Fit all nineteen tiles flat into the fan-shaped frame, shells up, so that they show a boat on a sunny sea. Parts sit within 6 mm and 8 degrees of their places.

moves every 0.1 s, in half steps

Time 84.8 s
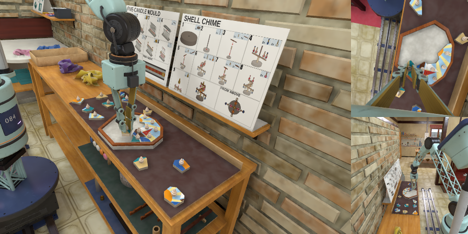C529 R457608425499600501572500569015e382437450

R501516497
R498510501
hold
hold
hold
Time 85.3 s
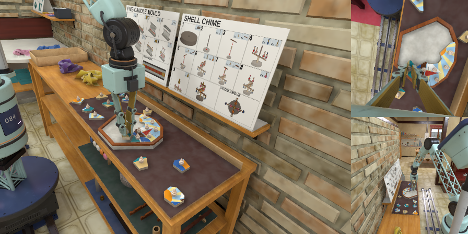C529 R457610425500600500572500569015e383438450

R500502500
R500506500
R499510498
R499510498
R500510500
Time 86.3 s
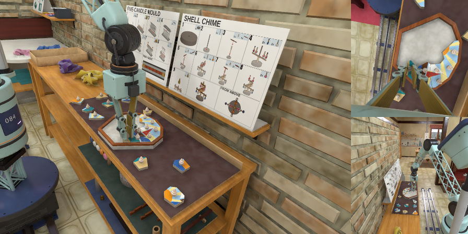C529 R458615424499600500572501569015e386440449

hold
R502502499499500498500
hold
hold
R500502500500500500512
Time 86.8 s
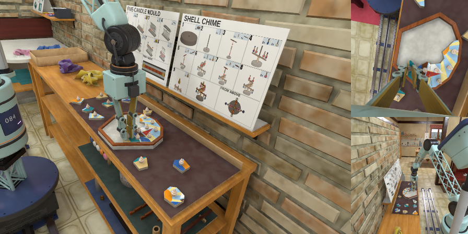C529 R458615424500600500572500569015e386440449

hold
hold
hold
R500494500
R500478500
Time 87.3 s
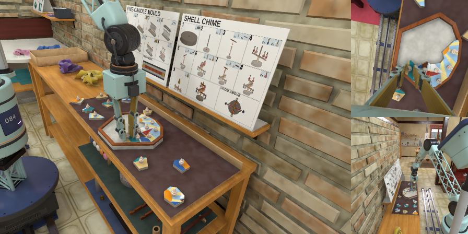C529 R458615424500600500572500569028e386440449

R503460497
R508448488
R521452470501502502500
R541468445501506502500
R557486421501508502500
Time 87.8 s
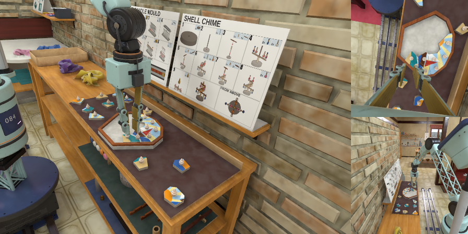C529 R465602416500600500574500567028e382438447

R568496406500510500500
R574500398499512498500
R575504397499512498500
R574504398499512498500
R574504398497512497500
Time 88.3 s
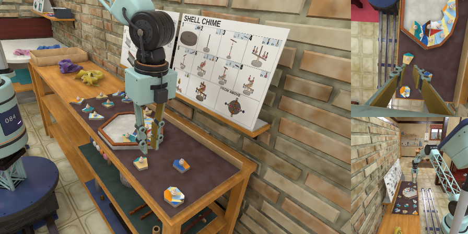C529 R484602388498600502581500559028e393455432

R573504396496512495500
R574506398496514495500
R569510404496512495500
R559522421497512497500
R542532443496510495500
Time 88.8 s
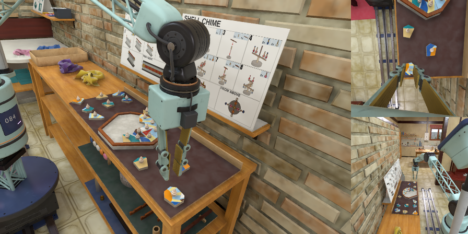C529 R502604364498600502587501549028e404480417

R524536469496506495500
R509526486
R504518494497502497500
R501510497
hold
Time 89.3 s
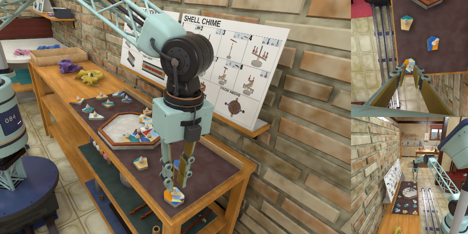C529 R504610361500600501588500547028e407486414

hold
hold
hold
R500510500
R500522500
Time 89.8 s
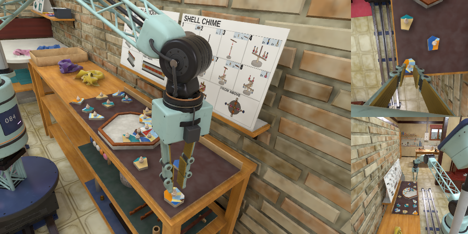C529 R504611361500600500588500547028e407486415

R500530500
R500530500
R500524500
R500520500
R500512500
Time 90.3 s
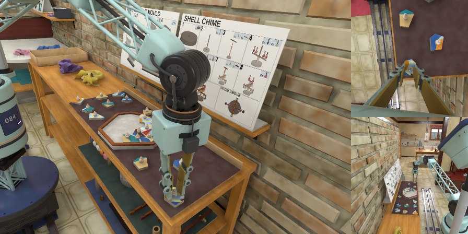C529 R504618361500600500588500547028e408490414

R500508500
hold
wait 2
R500500500500500500472
hold
hold
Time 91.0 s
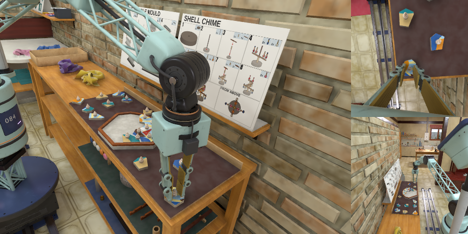C529 R504619361500600500588500547026e408490414

hold
hold
hold
R500490500
R500472500
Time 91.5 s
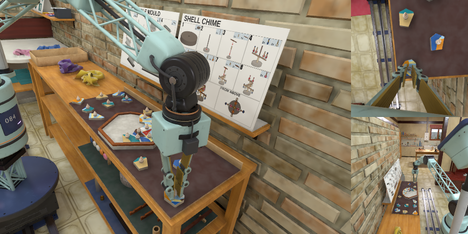C529 R504618361500600500588500547016e408489414

R497448508500502500500
R490428519500504500500
R480428542500512500500
R469444568501524502500
R460468593501536504500
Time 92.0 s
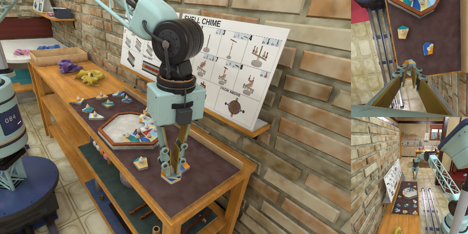C529 R499602370502600500593499537016e402473421

R451486610501548504500
R446496618501554504500
R445498621503554503500
R445500621504554505500
R444500619504556505500
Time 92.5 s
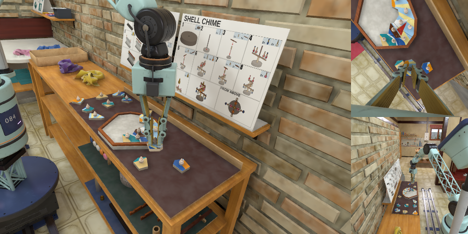C529 R485601402502600499599498488016e393451440

R445500621506556504500
R445498621505556502500
R445498621505552502500
R446498620504544505500
R452508607504534505500
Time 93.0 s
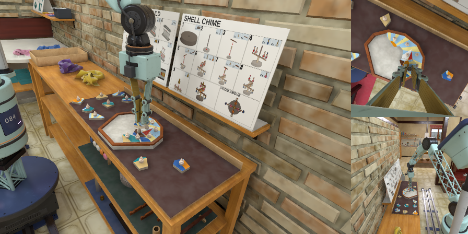C529 R470601435502600499581498442016e384436458

R458526590504522505500
R472536560505510502500
R487538533
R496530510
R501520502
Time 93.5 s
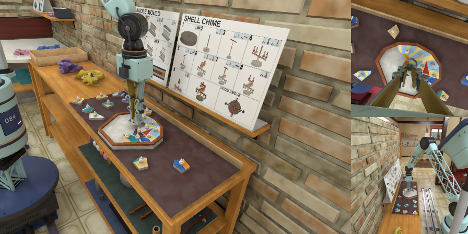C529 R463609450501600500575500433016e385436465

R500508500
R500504500500500500500
hold
hold
hold
R500502500
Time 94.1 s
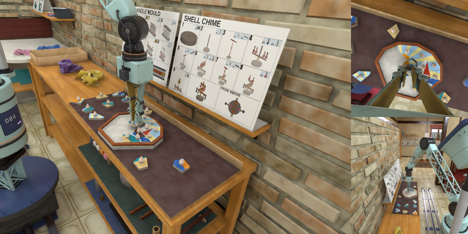C529 R463610450500600501575500433016e386437464

R500506500
R500510500
R500510500
R499510498
R499510498
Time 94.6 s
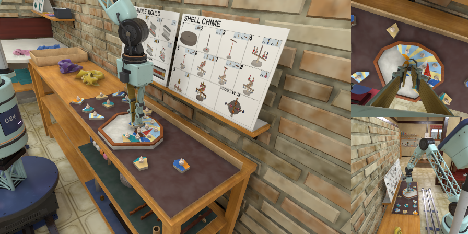C529 R463612450500600501575500434016e387438464

R502510499
R506508500
R508506499
R508504499
R506502500
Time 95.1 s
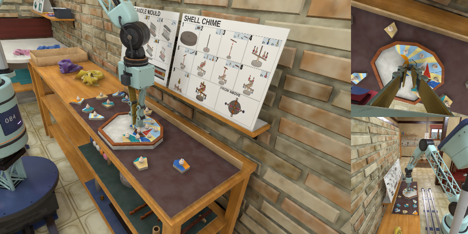C529 R464615449500600501575500434016e389440464

hold
hold
R500500500500500500511
hold
hold
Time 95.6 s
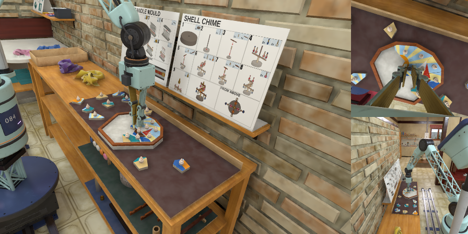C529 R464615449500600500575500434021e389440464

hold
R500494500
R500478500
R500462504
R501450514502500499500
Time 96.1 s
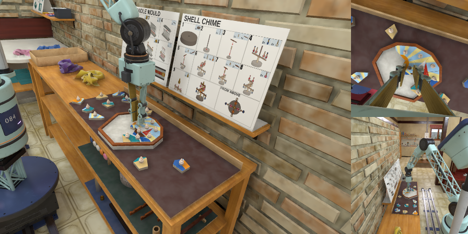C529 R464610450500600501575500433027e387438464

R504452537503500497500
R508466570507500495500
R511484599508498493500
R514496613510498492500
R513502615513498490500
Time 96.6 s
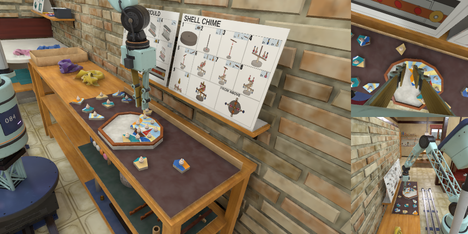C529 R466603467505600505575499434027e382432474

R512512601515496490500
R508522574515496490500
R504526542514498492500
R501524519510498494500
R500516506
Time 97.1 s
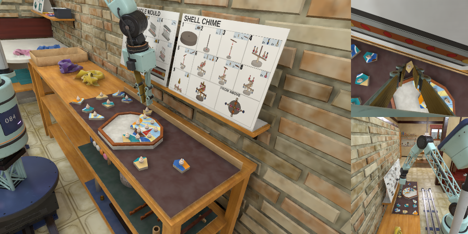C529 R469607487513598514576499435027e384433480

R501510502
hold
R500502500
hold
hold
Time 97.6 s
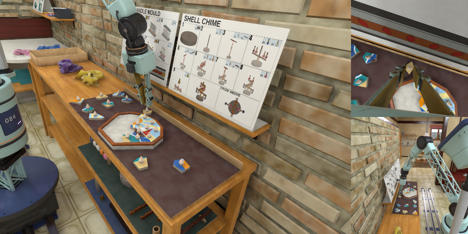C529 R469609488514598516577500436027e384434479

R499512498
R500522500
R500528500
R500528500
R502524499
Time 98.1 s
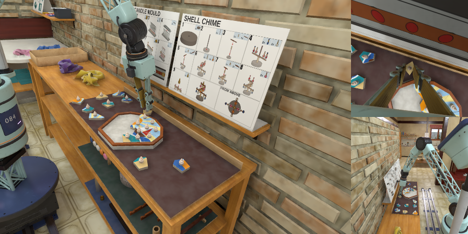C529 R469615488513598516577500436027e388437479

R502520499
R500514500
R500510500
hold
hold
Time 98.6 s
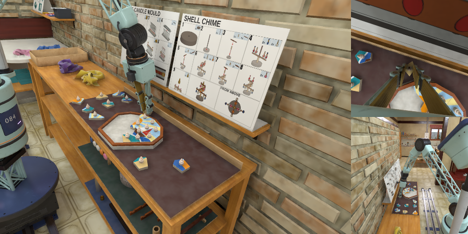C529 R469618488514598516577500436027e390439478

hold
R500500500500500500473
hold
hold
hold
hold
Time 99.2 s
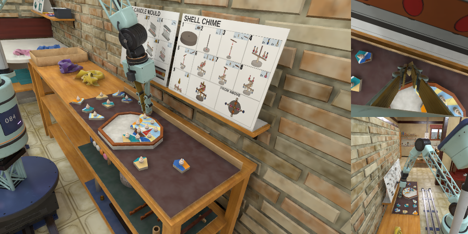C529 R469618488513598516577500436016e390439478

hold
R500496500
R500480500
R499460498500502500500
R495438487500508500500
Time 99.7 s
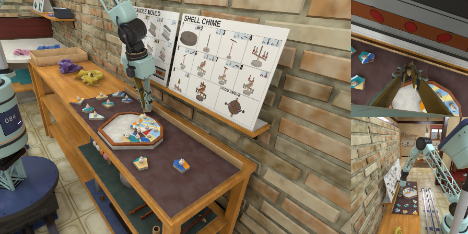C529 R469614487514598516576499435015e387436479

R488426470501516502500
R478438440501536502500
R472462414501556502500
R465484396501568502500
R461494386499574503500
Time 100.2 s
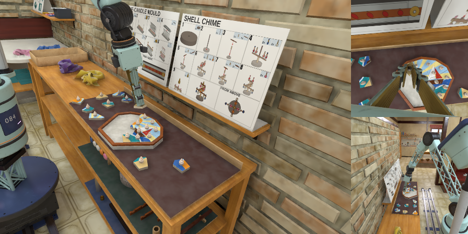C529 R461600466520597510538502408015e373426471

R462502388496572501500
R462502394494568502500
R464502394495566504500
R465502391495564504500
R466508393497558503500
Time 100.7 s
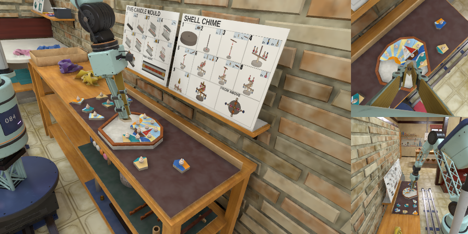C529 R453600439521598498482502402015e367423460

R470522409496540501500
R476536430494522502500
R486538460494510502500
R493534483
R499522496
